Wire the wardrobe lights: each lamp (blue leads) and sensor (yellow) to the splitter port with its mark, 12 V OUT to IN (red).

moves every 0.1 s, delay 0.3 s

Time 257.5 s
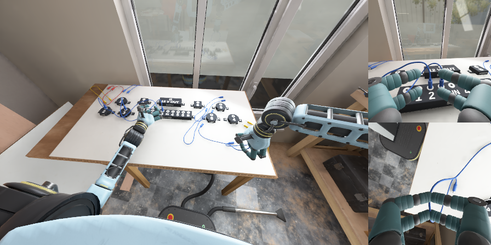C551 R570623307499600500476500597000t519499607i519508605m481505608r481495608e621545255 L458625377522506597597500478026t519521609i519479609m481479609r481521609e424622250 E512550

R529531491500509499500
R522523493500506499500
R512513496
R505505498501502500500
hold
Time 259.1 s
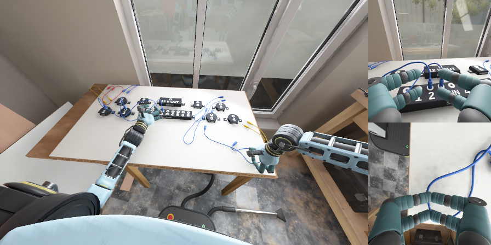C551 R586646303500600500493500600000t519499607i519508605m481505608r481495608e625556248 L458625377522506597598500478026t519521609i519479609m481479609r481521609e425622250 E512550

Rt500489501m500515502r500485501
Rt500495500m500507501r500494501
Rt500498500m500502500
R500499499t500499500i500502500
R500492499t500499500
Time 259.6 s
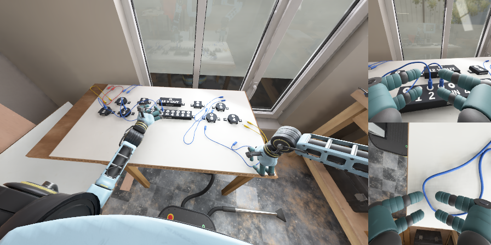C551 R586646303500600500493500600021t519481609i519518609m481520609r481479609e625556248 L458625377522506597598500478026t519521609i519479609m481479609r481521609e424622250 E512550

R500484499
R499470500
R499459499
R499448500
R499446499
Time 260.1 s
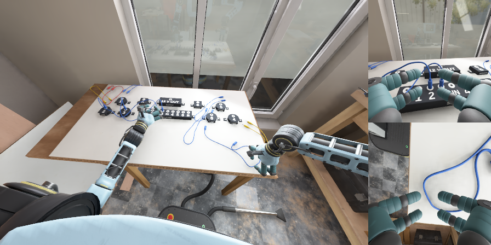C551 R586643303500600500493500600025t519479609i519521609m481521609r481479609e626556247 L458625377522506597598500478026t519521609i519479609m481479609r481521609e424622250 E512550

R499460499
hold
hold
R500499500
hold
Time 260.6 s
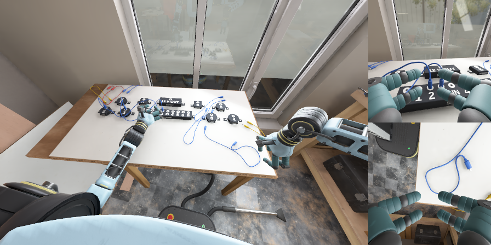C551 R586623303500600501493499600025t519479609i519521609m481521609r481479609e628551241 L458625377522506597598500478026t519521609i519479609m481479609r481521609e425622250 E512550

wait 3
R499499499
hold
hold
R499500499 L500495498499501508500
L501489498497502517500e471488512
L503482497494503528500e451475524
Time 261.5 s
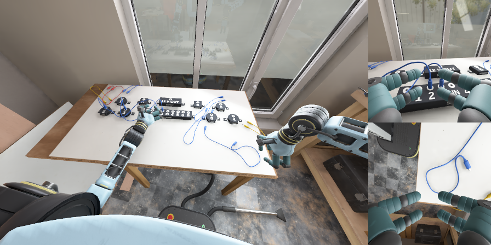C551 R586623303500600500493500600025t519479609i519521609m481521609r481479609e627551241 L458625377522506597598500478026t519521609i519479609m481479609r481521609e424622250 E512550

L504478496492505535500e442463535
L504477494490508539500e442452543
L505478493489511541500
L508483491489513541500
L513490488489515540500
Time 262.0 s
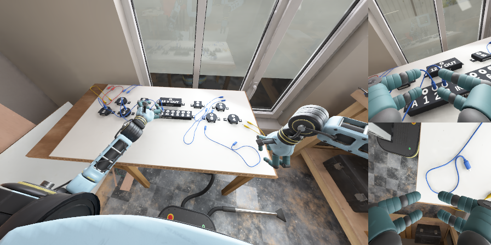C551 R586623303500600500493500600025t519479609i519521609m481521609r481479609e627551242 L460618376522523595588537471026t519521609i519479609m481479609r481521609e406611260 E512550

L518497485488518539500
L523502483488520538500t500495500i500505500m500505500r500495500
L524505482488522537500
L525505481488524535500i500505500r500495500
L525505480487525534500t500496497i500505497m500505497r500495497
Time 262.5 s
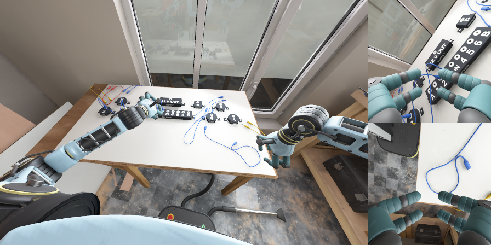C551 R586623303500600500493500600025t519479609i519521609m481521609r481479609e627551242 L466615371519551584543572446024t519520609i519480609m481480609r481520609e397594276 E512550

L524505479487527532500t500499500i500501500m500501500r500499500
L523504479487529530500
L522504479486530529500
L521503479486532527500
L521502479486533525500
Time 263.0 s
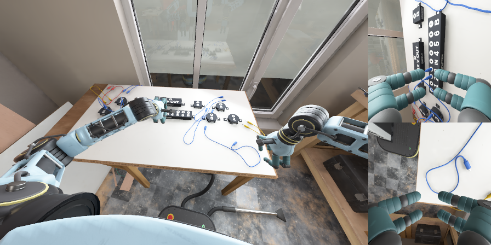C551 R585623303500600500493500600025t519479609i519521609m481521609r481479609e627551241 L477618362515574565480567429014t519515609i519485608m481485608r481515608e403590288 E512550

L520501479485534523500
L519501479485535521500
L518500479484536519500
L517500480484537517500
L516499481484537515500
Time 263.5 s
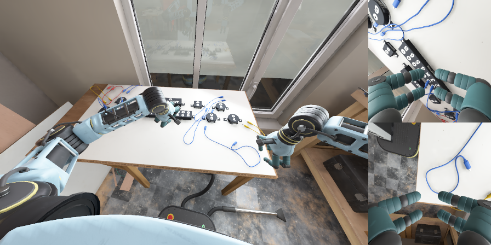C551 R585623303500600500493500600025t519479609i519521609m481521609r481479609e627551241 L485620353510590543429537440015t519516609i519484609m481485609r481516609e411588296 E512550

L516499481483538513500
L516499482483538510500
L517505482483537508500
L518524483487527505500
R499499499 L518544484492516502500
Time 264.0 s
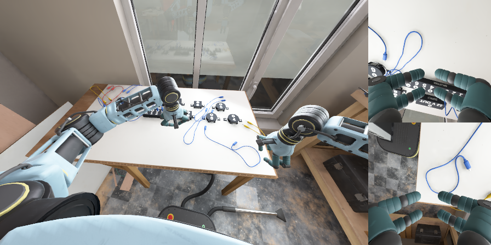C551 R585623303500600500493500600025t519479609i519521609m481521609r481479609e627551241 L493621343503599513400504492015t519516609i519484609m481485609r481516609e424583305 E512550

L515548487
L510539490e507512496
L506522494501500500500
L502510497
hold
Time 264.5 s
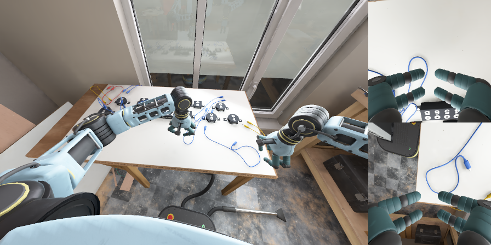C551 R585623303500600500493500600025t519479609i519521609m481521609r481479609e627551241 L501636336500600499402500517015t519516609i519484609m481485609r481516609e431588305 E512550

hold
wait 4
L498499500
hold
hold
L499500499
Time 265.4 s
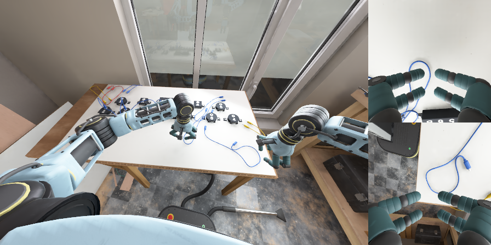C551 R585623303500600500493500600025t519479609i519521609m481521609r481479609e627551241 L501638336500600500401500517015t519516609i519484609m481485609r481516609e431588305 E512550

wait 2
L500509499i500501500
L501518499t500499500m500501500r500499500
L501522499
L500520499
L499516499t500498499i500503499m500503499r500497499
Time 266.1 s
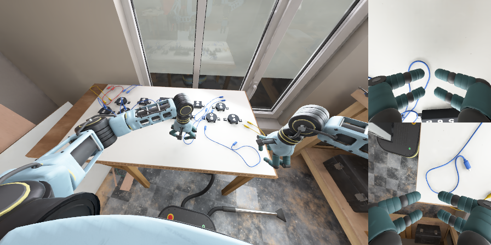C551 R585623303500600500493500600025t519479609i519521609m481521609r481479609e627551241 L501639336500600500401500517015t519516609i519484609m481485609r481516609e431588305 E512550

L499513499t500499499i500501500m500501500r500499500
L499509499t500499500
L499506499
L500503499t500500501
L499503499
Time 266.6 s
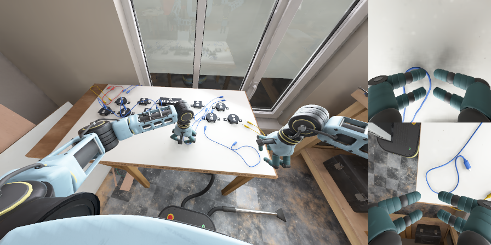C551 R585623303500600500493500600025t519479609i519521609m481521609r481479609e627551241 L501648336499600500401499517011t519514609i519487608m481487608r481514608e432592304 E512550

Li500498503
Lt500495500i500503503m500505501r500495501
Li500503502
Lt500495500i500498502m500505500r500495500
Lt500495500m500505500r500495500
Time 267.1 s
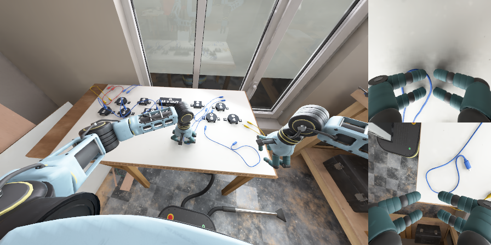C551 R585623303500600500493500600025t519479609i519521609m481521609r481479609e627551241 L502649336500600500401500517010t519513609i519487607m481487609r481514609e432592304 E512550

L497501499t500495500m500505500r500495500
L498499499t500495500m500505500r500495500
L498495499t500495500m500505500r500495500
L499490499t500496500m500506499r500494499
L499483499t500500499i500500501m500503498r500497498
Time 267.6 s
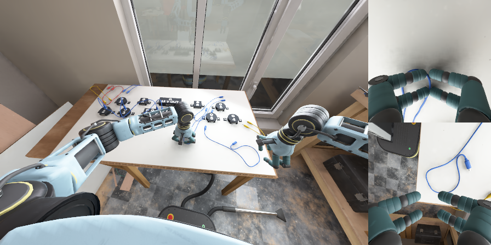C551 R585623303500600500493500600025t519479609i519521609m481521609r481479609e627551242 L502649336500600500401500517001t519505609i519487607m481493610r481507610e432592304 E512550

L499475499t500495496i500509495m500511491r500489491
L499471499t500491491i500517488m500518483r500482483
L499478500t500488488i500520482m500522476r500478476
Lt500489489i500518484m500521477r500479477
Lt500490491m500520478
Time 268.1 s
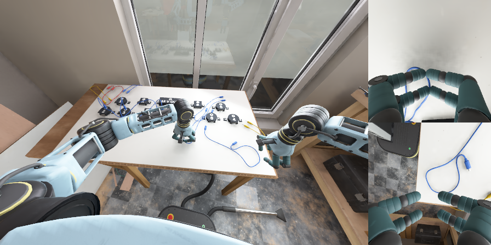C551 R585623303500600500493500600025t519479609i519521609m481521609r481479609e627551241 L501644336500600500401500517000t519501608i519487608m481494611r481506611e432590304 E512550

Lt500490491i500517485
Lr500479478
hold
hold
hold
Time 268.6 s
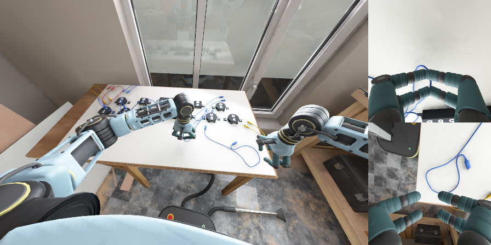C551 R585623303500600500493500600025t519479609i519521609m481521609r481479609e627551241 L501638336500600500401500517000t519500607i519490607m481495610r481505611e432589305 E512550

hold
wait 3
L499499498
L495500493
L491502486
L485504478
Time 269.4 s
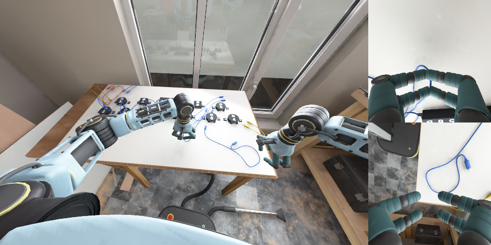C551 R585623303500600500493500600025t519479609i519521609m481521609r481479609e627551241 L501638336500600500401500517000t519500607i519490607m481495610r481505611e432589305 E512550

L481505471
L478506468
L477506467
L476506468
L474506470
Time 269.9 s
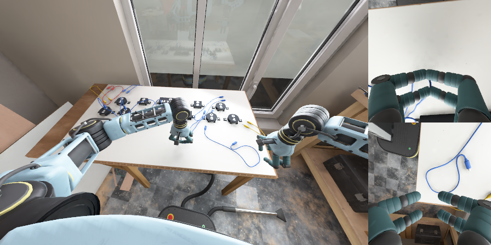C551 R585623303500600500493500600025t519479609i519521609m481521609r481479609e627551241 L496640328500600501401500517000t519500607i519490607m481495610r481505611e423590301 E512550

L470505475
L466503481
L463502487
L461502491
L461501492
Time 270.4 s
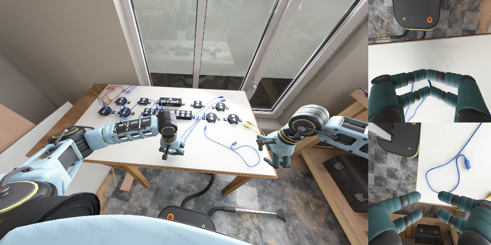C551 R585623303500600500493500600025t519479609i519521609m481521609r481479609e627551241 L485642315500600501401500517000t519500607i519490607m481495610r481505611e410590294 E512550

L461501493
L461501493
L461501494
L460500495
L460500498
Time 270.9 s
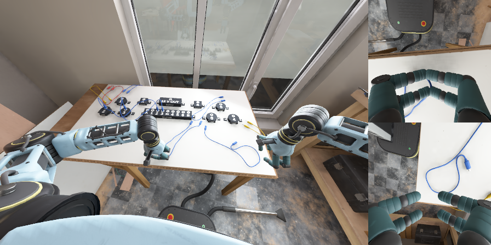C551 R585623303500600500493500600025t519479609i519521609m481521609r481479609e627551241 L470643312500600500401500517000t519500607i519490607m481495610r481505611e398584287 E512550

L460500499
L461500501
L461500501
L461499501
L460499501
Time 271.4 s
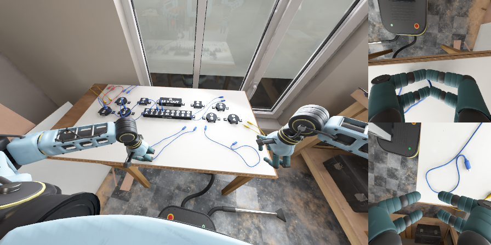C551 R585623303500600500493500600025t519479609i519521609m481521609r481479609e628551242 L452643310500600500401500517000t519500607i519490607m481495610r481505611e386572276 E512550

L461499501
L468500500
L477500500
L487500500
hold
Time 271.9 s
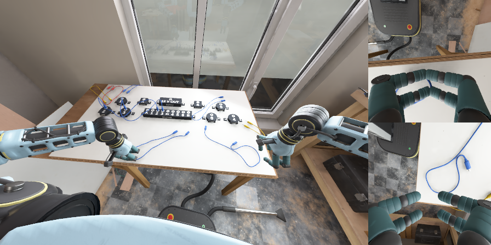C551 R586623303500600500493500600025t519479609i519521609m481521609r481479609e628551242 L433643311500600500401500517000t519500607i519490607m481495610r481505611e380557265 E512550

L498499499500500500500
hold
hold
hold
hold
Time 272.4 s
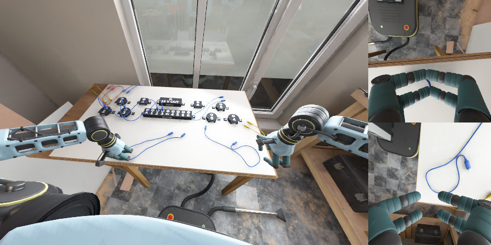C551 R586623303500600500493500600025t519479609i519521609m481521609r481479609e628551242 L428643311500600500401500517000t519500607i519490607m481495610r481505611e379555263 E512550

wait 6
L500503499
L500505499
L500507499
L500507499m500520479
L500505499t500497495i500511490m500513485r500486485
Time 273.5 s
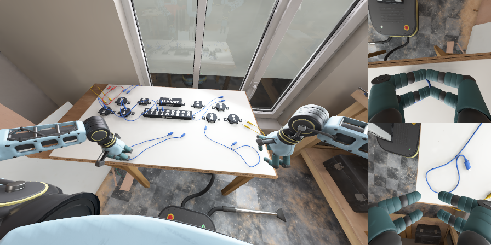C551 R585623303500600500493500600025t519479609i519521609m481521609r481479609e628551242 L428644311500600500401500517000t519500607i519490607m481495610r481505611e379555263 E512550

Lt500510501i500500498m500498495r500501495
Lt500519502i500491501m500486498r500513498
Li500489503m500485500r500515500
Lt500512502m500486501r500514501
Lm500494501r500507501
